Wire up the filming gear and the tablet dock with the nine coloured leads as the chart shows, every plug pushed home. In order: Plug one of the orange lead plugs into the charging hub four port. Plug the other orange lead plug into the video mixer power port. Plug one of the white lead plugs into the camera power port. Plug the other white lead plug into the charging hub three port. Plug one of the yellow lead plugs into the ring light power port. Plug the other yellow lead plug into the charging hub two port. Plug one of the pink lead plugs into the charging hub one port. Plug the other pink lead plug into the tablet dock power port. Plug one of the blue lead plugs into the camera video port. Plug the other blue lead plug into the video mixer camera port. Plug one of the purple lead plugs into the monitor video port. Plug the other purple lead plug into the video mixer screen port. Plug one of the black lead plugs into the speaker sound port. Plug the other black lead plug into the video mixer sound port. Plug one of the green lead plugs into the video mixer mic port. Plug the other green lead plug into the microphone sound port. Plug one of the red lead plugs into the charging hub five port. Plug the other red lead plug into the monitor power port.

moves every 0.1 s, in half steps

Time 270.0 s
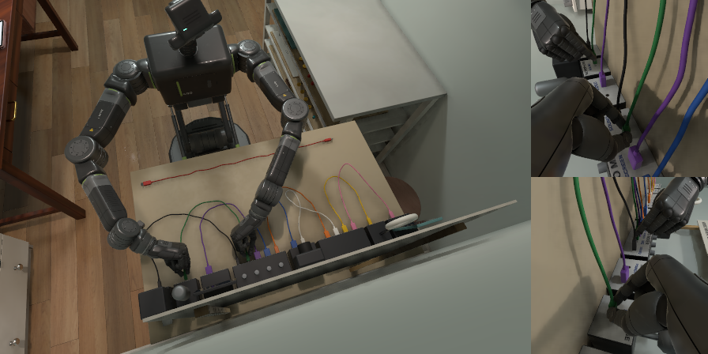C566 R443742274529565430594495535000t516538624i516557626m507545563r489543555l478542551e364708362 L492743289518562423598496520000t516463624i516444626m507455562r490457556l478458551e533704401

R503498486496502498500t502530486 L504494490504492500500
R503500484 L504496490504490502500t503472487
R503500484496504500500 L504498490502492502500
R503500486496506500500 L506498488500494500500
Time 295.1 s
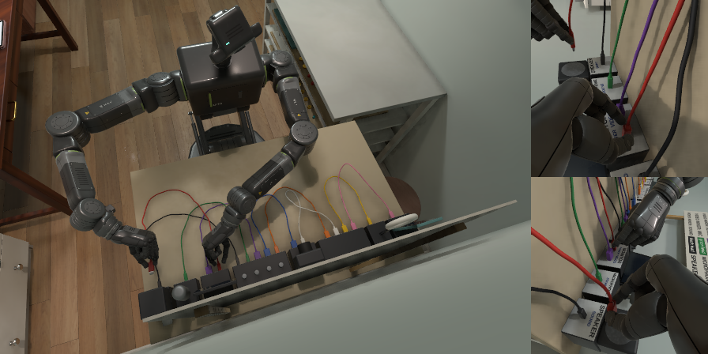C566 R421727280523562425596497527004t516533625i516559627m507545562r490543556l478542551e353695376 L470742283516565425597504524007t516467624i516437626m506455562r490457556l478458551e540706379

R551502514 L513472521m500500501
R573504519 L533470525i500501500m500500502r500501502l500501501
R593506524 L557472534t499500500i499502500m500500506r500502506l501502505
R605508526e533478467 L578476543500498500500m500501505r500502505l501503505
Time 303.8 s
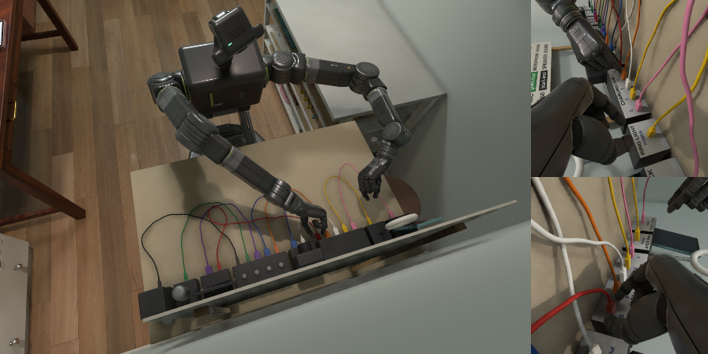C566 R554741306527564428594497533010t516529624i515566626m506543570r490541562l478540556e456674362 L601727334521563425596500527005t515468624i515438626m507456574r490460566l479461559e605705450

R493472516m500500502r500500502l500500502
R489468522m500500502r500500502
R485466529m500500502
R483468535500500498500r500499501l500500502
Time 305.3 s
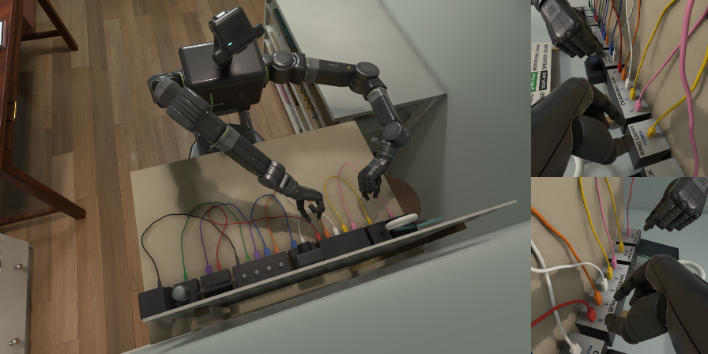C566 R549731316528564428594496534009t516530624i515565626m506544575r490540566l479539560e453659370 L601727334521563425596500527005t515468624i515438626m507456574r490460566l479461559e605705450

R496496500
R496496500
hold
hold
R488496504t499494500i500505499 L492496504t500505500i500495499
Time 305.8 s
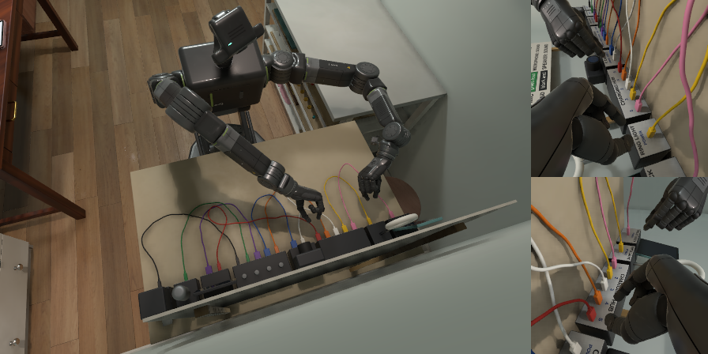C566 R549731316528564428594496534009t516530624i515565626m506544575r490540566l479539560e452659369 L601727334521563425596500527005t515468624i515438626m507456574r490460566l479461559e605705450

R474494507500502500500t499489500i500510499 L484494507500498500500t500511500i500490499
R452488510500504500500t500484500i500515500 L471490513t500516500i500485500
R433486513500504500500t500484500i500516500e460466506 L461488518500498500500t500518500i500482500
R415484515498504500500e442462504 L453486522500496500500t500514500i500486500
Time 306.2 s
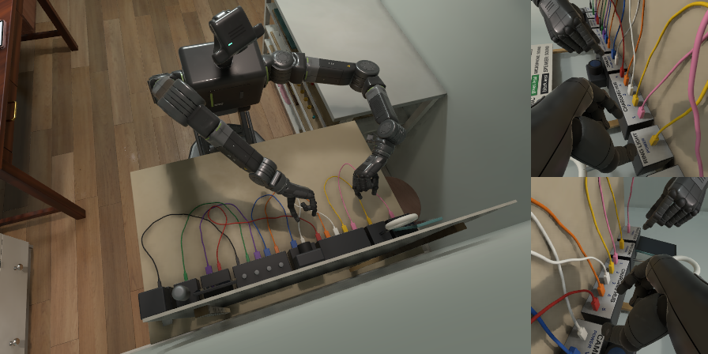C566 R540729318527563428595496532031t515515624i515579625m506544575r490540566l479539560e447653371 L596726336522563425596501528027t515482624i515424625m507456574r490460566l479461559e605705453

R403484516498506502500e436458509 L445486524i500492500
R399482518500506502500e435458517 L443486526500498500500
R401482518500506502500e429464517 L443486528500496500500
R403482516e416476507 L445486526
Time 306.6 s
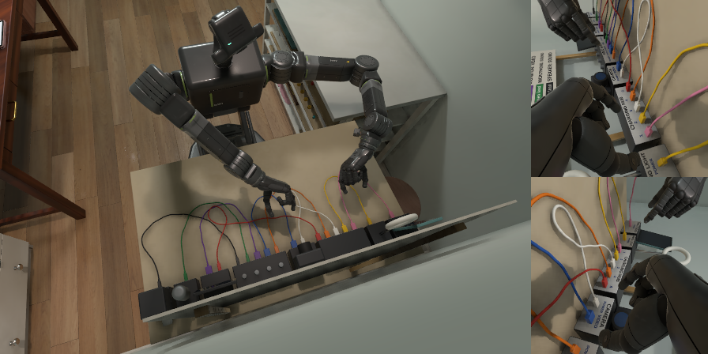C566 R520726321524563426596497528040t515509624i515584625m506544575r490540566l479539560e432644374 L585724342524563426595500531040t515491624i515416625m507456574r490460566l479461559e605704458

R407482512502500500500e406486498 L443484526500498500500
R442488508e438496496 L443484524500498500500
L447488524500496500500
R500500502 L469494515
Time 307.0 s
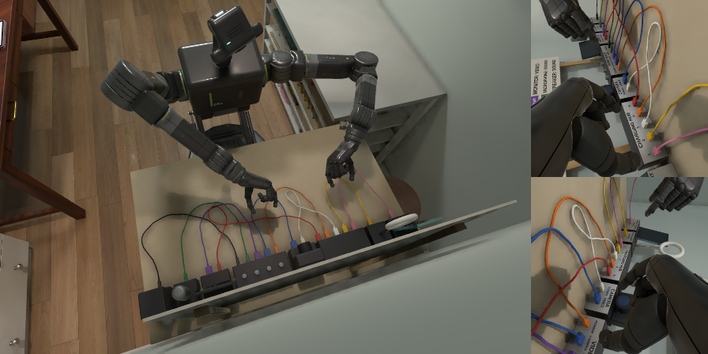C566 R507724323524563426596497528040t515509624i515584625m506544575r490540566l479539560e418642374 L573721347526563427594500533040t515491624i515416625m507456574r490460566l479461559e605702461

L490496506
L496496502
hold
hold
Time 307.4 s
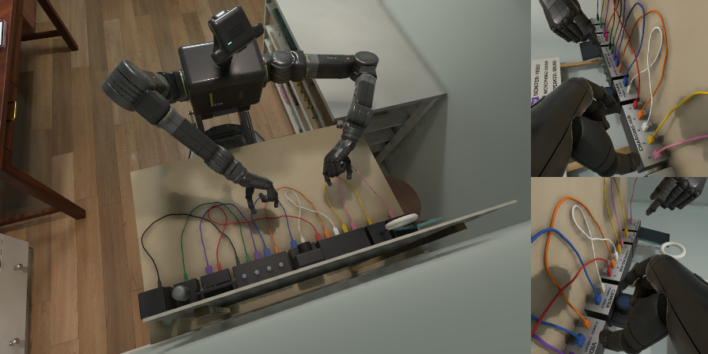C566 R507724323524564426596497528040t515509624i515584625m506544575r490540566l479539560e418642374 L572721347526563427594500534040t515491624i515416625m507456574r490460566l479461559e605702461

hold
hold
hold
hold
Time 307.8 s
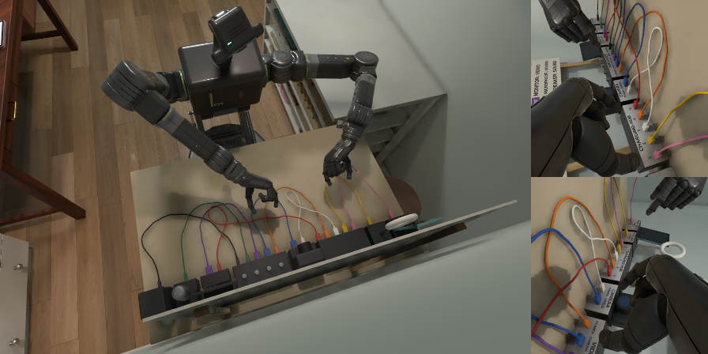C566 R507724323524564426596497528040t515509624i515584625m506544575r490540566l479539560e418642374 L572721347526563427594500534040t515491624i515416625m507456574r490460566l479461559e605702461

hold
hold
hold
hold
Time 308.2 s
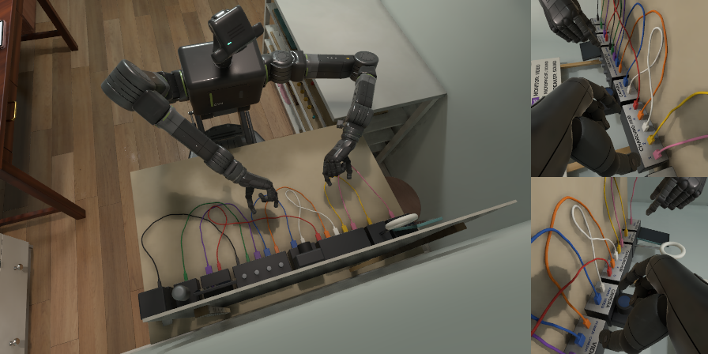C566 R507724323524564426596497528040t515509624i515584625m506544575r490540566l479539560e418642374 L572721347526563427594500533040t515491624i515416625m507456574r490460566l479461559e605702461

done
